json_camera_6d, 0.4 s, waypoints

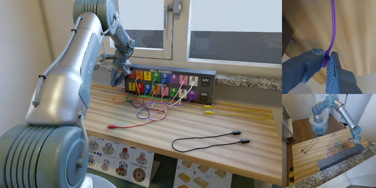R -153 -57 1104, -31 73 61, -86 6 -50, 10. Base. Camera 460, -3 -91 -40
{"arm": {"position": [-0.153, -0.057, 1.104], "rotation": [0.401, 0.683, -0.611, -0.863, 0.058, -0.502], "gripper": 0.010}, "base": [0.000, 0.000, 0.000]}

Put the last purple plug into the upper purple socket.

{"arm": {"position": [-0.110, -0.118, 1.051], "rotation": [0.244, 0.708, -0.663, -0.939, 0.003, -0.343], "gripper": 0.000}, "base": [0.000, 0.000, 0.000]}
